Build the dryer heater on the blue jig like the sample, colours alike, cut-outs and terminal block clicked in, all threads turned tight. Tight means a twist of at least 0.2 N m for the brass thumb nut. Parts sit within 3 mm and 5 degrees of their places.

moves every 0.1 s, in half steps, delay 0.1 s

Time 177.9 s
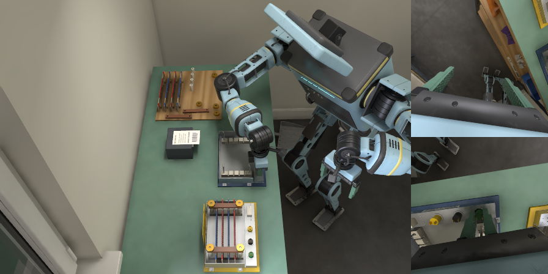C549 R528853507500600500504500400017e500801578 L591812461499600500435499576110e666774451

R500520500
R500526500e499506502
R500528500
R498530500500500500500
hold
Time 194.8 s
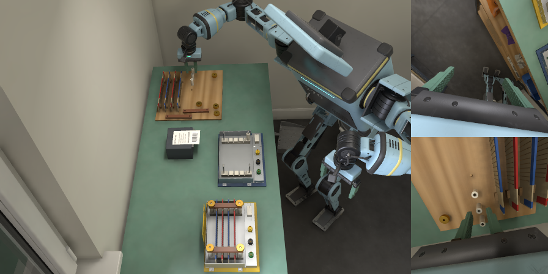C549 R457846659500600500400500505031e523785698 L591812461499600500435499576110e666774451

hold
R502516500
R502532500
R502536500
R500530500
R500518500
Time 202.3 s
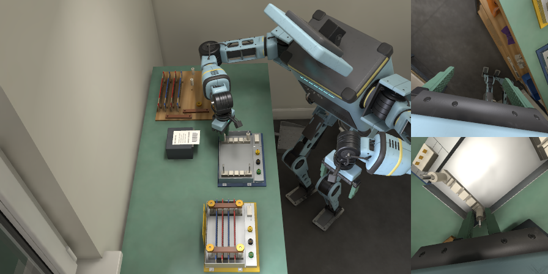C549 R494850552500600499446499416026e484797628 L591812461499600500435499576110e666774451

R500462500e498476499
R500440500
R497428505
R488432526502504500500
R480448551502512500505
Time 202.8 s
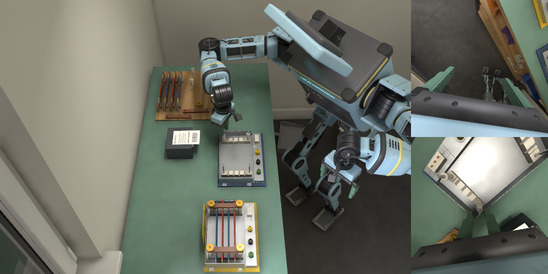C549 R494838553499600499446499416026e483792628 L592812461499600500435499576110e666774451

R470468576500522500500
R462484592500530500500
R458496602500534500500e520492604
R458504602500534500500
R460506601500534500500
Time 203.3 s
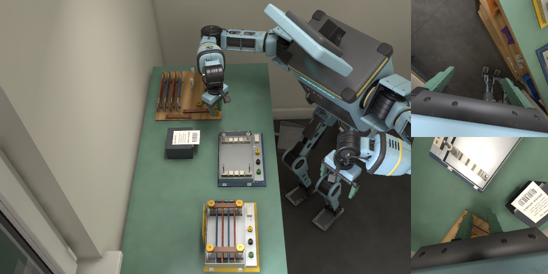C549 R486830573499600500429499429031e486788649 L591812461499600500435499576110e666774451

R460506601502534500500
R458506602502536500500
R457506600500536500500
R459506599500534500500
R459506599500534500500
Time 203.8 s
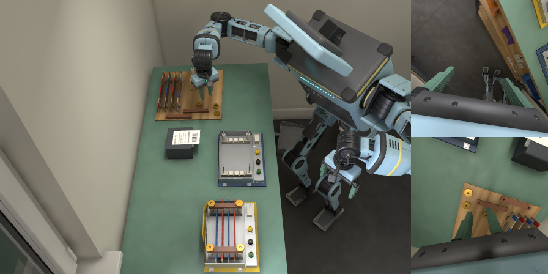C549 R475831601499600500410499456031e497788674 L591812461499600500435499576110e666774451

R458506602502534500500
R458506602502534500500
R459508599500534500500
R459512597500534500500
R460520595500530500500
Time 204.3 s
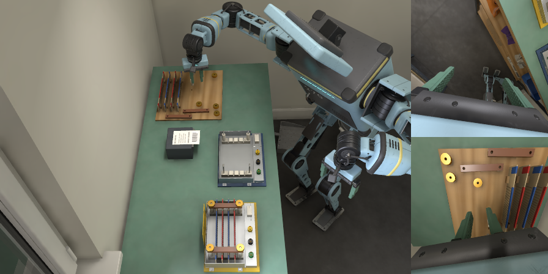C549 R465833629500600500401500487031e511787689 L591812461499600500435499576110e666774451

R464530586500524500500e529502526
R475542562502514500500e519506516
R486546535
R495538512
R499524502500500502500
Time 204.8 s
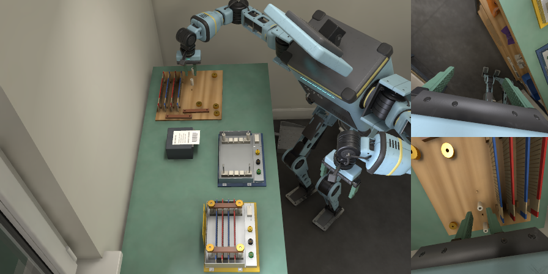C549 R457842648500600501400500505031e517787695 L591812461499600500435499576110e666774451

R500514500
hold
R500502500
hold
hold
R502508500
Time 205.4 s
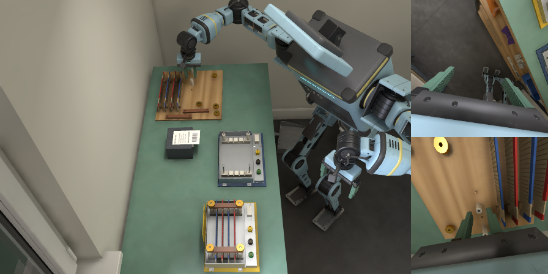C549 R457846649500600501400500505031e518787695 L591812461499600500435499576110e666774451

R502516500
R502524500
R500530500498500499500
R500530500
R500522500
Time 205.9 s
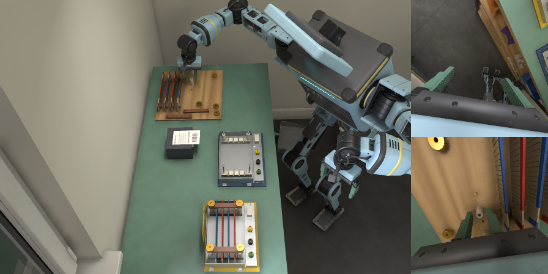C549 R457851649500600500400500505031e518787695 L591812461499600500435499576110e666774451

hold
hold
R500500500
hold
R500500500500500500469
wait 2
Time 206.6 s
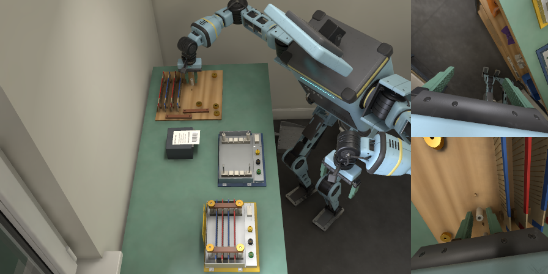C549 R457853649500600500400500505024e517787695 L591812461499600500435499576110e666774451

hold
hold
hold
R500482500
R501462498500502500500
R510446481502504500500
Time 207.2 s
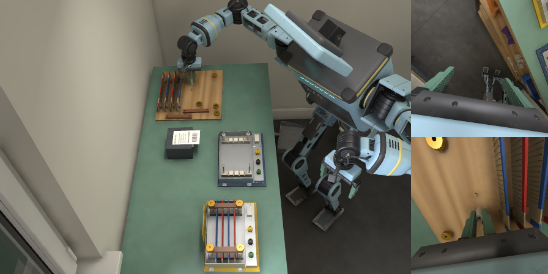C549 R457851649500600500400500505014e518787695 L591812461499600500435499576110e666774451

R519438462502508500500
R529446435500516500500
R539462412500524500500
R545476400500530500500
R547482399500534500500
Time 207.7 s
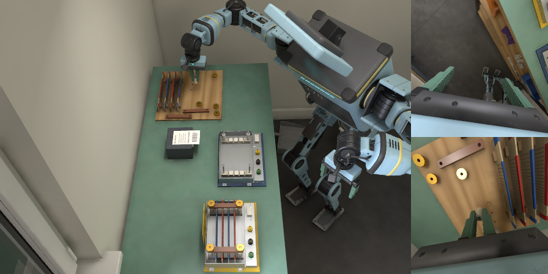C549 R464838632500600500402500519014e514787692 L592812461499600500435499576110e666774451

R547486399500536500500
R547486399500538500500
R546486397500538500500e449502437 Le500500502
R547486399500536500500
R545486400498536500500
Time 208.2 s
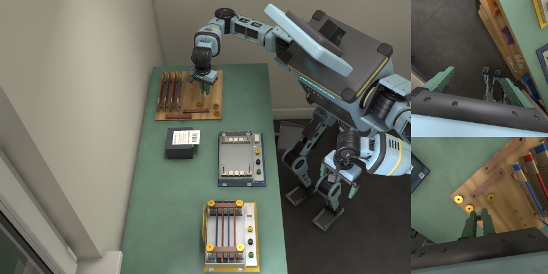C549 R476834604500600501414499551014e501789678 L591812461499600500435499576110e666774451

R547488399498536499500
R546486397500536498500
R546486397500536500500e460492401
R546486397498538500500e468490399
R547486399498538500500e475492395
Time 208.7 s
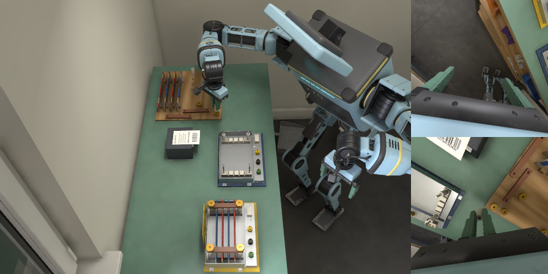C549 R488830576500600501435499576014e488788654 L591812461499600500435499576110e666774451

R545486400500536500500e482490395
R545486400500536500500
R547486399498536500500
R546486397498536500500
R546486397498536500500
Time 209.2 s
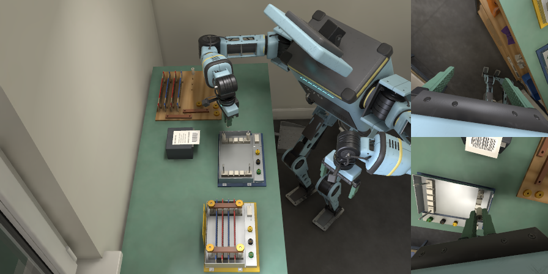C549 R500826549501600501465499594014e483785625 L591812461499600500435499576110e666774451

R547488399498536500500e521482398
R547488399498536500500
R547488399500534500500
R545498400500528500500
R542510407498520500500
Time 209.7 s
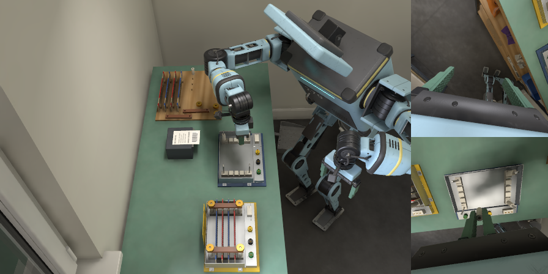C549 R513823521501600501497499600014e490782595 L591812461499600500435499576110e666774451

R532528430498512500500
R518540458e522516464
R506538482e507514488
R501528496e500510500
R500516500
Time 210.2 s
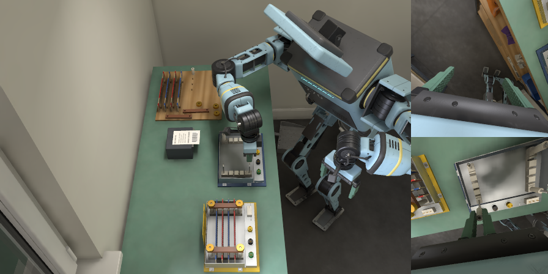C549 R518831507501600501504499600014e498784580 L591812461499600500435499576110e666774451

R500508500
R498504500
hold
hold
hold
R502504501
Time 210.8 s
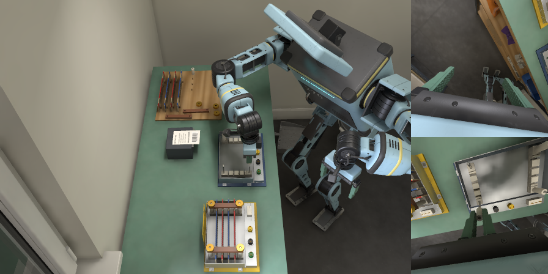C549 R518833507501600501504499600014e498785581 L591812461499600500435499576110e666774451

R502508501
R502516500
R500518500
R500512500
hold
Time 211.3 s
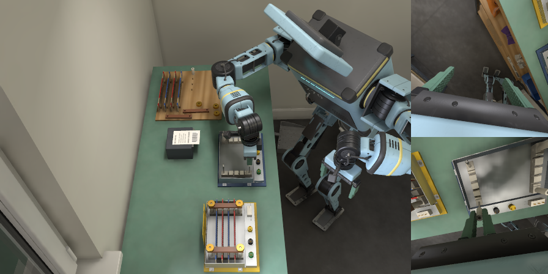C549 R519836508501600501504499600014e498787581 L591812461499600500435499576110e666774451

hold
R500516500
R500534500
R500548500
R500552498498500499500
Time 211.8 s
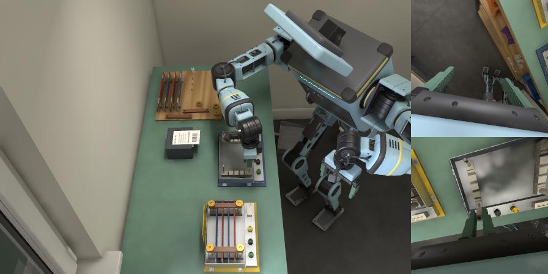C549 R519841508501600501504499600014e497789581 L591812461499600500435499576110e666774451

R500546500
R500532500
R500516500
hold
hold
R500504500500500500512
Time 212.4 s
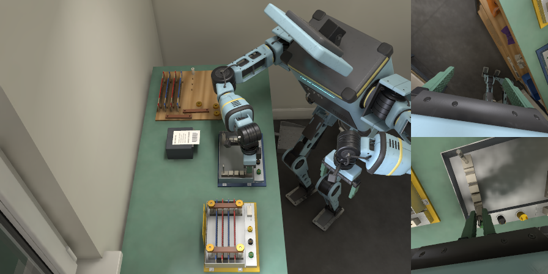C549 R519849508501600500504500600014e497795582 L592812461499600500435499576110e666774451

hold
hold
hold
hold
hold
R500482500
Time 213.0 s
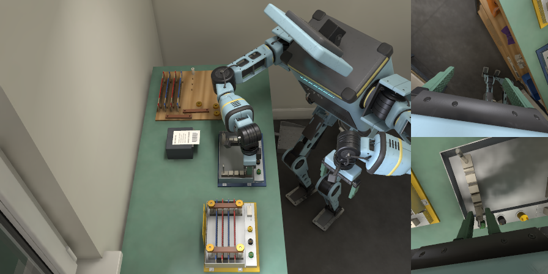C549 R519850508501600500504500600026e497795582 L591812461499600500435499576110e666774451

R500462500e500474498
R500440500e500462498
R499428504e498460500
R492432525502502500500
R479444549502506500505
